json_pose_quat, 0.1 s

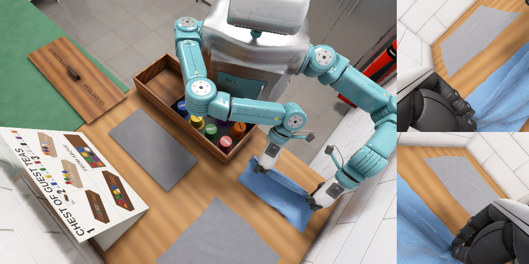R 484 138 80, -1 0 -100, 95 -32 -1, 0, tips 15 44 122, 21 54 124, 3 52 123. L 554 317 69, 0 0 -100, -90 44 0, 0, tips 14 -38 125, 22 -49 125, 4 -47 124. Base. Camera 775 -49 844, -43 -8 -90, -25 97 3
{"right": {"position": [0.484, 0.138, 0.080], "rotation": [0.001, -0.813, -0.582, 0.004], "gripper": 0.000, "thumb": [0.015, 0.044, 0.122], "index": [0.021, 0.054, 0.124], "middle": [0.003, 0.052, 0.123]}, "left": {"position": [0.554, 0.317, 0.069], "rotation": [0.001, -0.531, 0.847, -0.001], "gripper": 0.000, "thumb": [0.014, -0.038, 0.125], "index": [0.022, -0.049, 0.125], "middle": [0.004, -0.047, 0.124]}, "base": [0.000, 0.000, 0.000]}

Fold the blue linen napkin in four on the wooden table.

{"right": {"position": [0.473, 0.142, 0.087], "rotation": [0.001, -0.808, -0.589, 0.004], "thumb": [0.021, 0.075, 0.104], "index": [0.020, 0.032, 0.113], "middle": [0.005, 0.043, 0.119]}, "left": {"position": [0.544, 0.320, 0.075], "rotation": [0.001, -0.529, 0.849, -0.001], "thumb": [0.020, -0.078, 0.102], "index": [0.017, -0.022, 0.110], "middle": [0.005, -0.037, 0.117]}}
